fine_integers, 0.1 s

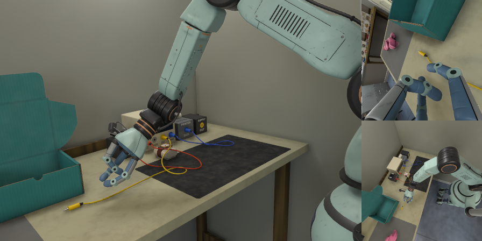R 516 299 70, 18 75 -64, -15 -62 -77, 31, tips 0 28 103, 18 10 146, -19 10 147. Base. Camera -155 630 391, 71 -66 -24, -69 -73 -5
51581,29925,7014,-22522,2672,-1191,3063,0,2797,10295,1805,1004,14607,-1863,1036,14657,0,0,0

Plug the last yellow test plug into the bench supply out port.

52031,30809,6515,-22536,2524,-1122,3081,0,2795,10291,1837,1013,14619,-1850,1040,14661,7,1,1
